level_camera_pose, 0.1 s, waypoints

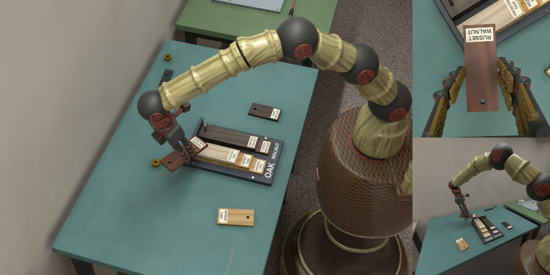R -89 1360 1123, 24 95 22, 70 0 -72, 56. Base. Camera 1487, -1 76 65, 100 1 0
R478840531524595522570500428056 B500500500

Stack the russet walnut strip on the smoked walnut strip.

R495834547533594502512498401047 B500500501
